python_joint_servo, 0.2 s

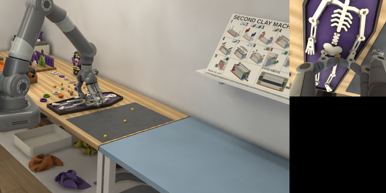R joints -30 20 -9 117 -9 50 68, 492 179 41, 0 0 -100, 45 -89 0, 0, tips 0 -13 157, 30 109 169, 0 9 159, -30 115 165. Torso joints 646. Base. Camera -276 -1666 786, 50 80 -34, 86 -51 7
arm.servo_j([-0.530, 0.357, -0.157, 2.041, -0.149, 0.872, 1.195])
arm.gripper.move(0.000)
arm.move_thumb(0.000, -0.013, 0.157)
arm.move_index(0.030, 0.109, 0.169)
arm.move_middle(0.000, 0.009, 0.159)
arm.move_ring(-0.030, 0.115, 0.165)
torso.move(0.646)
base.move(0.000, 0.000, 0.000)

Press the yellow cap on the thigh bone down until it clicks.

arm.servo_j([-0.529, 0.361, -0.156, 2.041, -0.146, 0.866, 1.196])
arm.gripper.move(0.013)
arm.move_thumb(0.000, -0.019, 0.158)
arm.move_index(0.030, 0.119, 0.162)
arm.move_middle(0.000, 0.017, 0.160)
arm.move_ring(-0.030, 0.120, 0.161)
base.move(0.000, 0.000, -0.001)
